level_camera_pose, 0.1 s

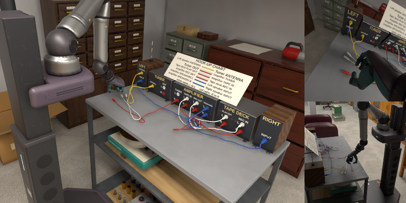R -176 629 1304, -14 97 22, 84 0 54, 11, tips 18 28 106, 18 65 108, 7 44 74, -10 40 66, -22 39 60. Base. Camera 697, 3 46 89, 100 -6 0
R456657576486597522584500554011t500500500i500500500m500500500r500500500l500500500 B500500500

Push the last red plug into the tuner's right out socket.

R453665580r500500499
